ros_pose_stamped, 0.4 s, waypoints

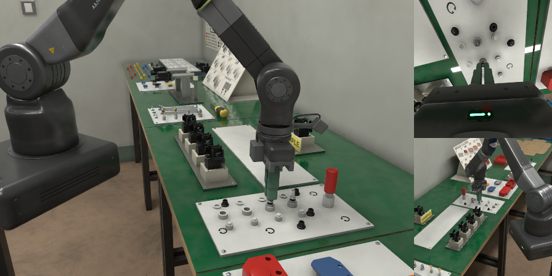R 222 -502 41, 0 0 -100, -78 -63 0, 5. Base. Camera -393 -738 406, 79 50 -35, 54 -84 0
pose: {position: {x: 0.2223, y: -0.5022, z: 0.0411}, orientation: {x: 0.903, y: -0.429, z: 0.001, w: 0.001}}
gripper: {position: 0.0050}
base: {forward: 0.0000, left: 0.0000, turn_left: 0.000}

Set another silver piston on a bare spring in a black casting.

pose: {position: {x: 0.2353, y: -0.4767, z: 0.0828}, orientation: {x: 0.903, y: -0.429, z: -0.001, w: 0.005}}
gripper: {position: 0.0000}
base: {forward: -0.0002, left: -0.0001, turn_left: 0.000}
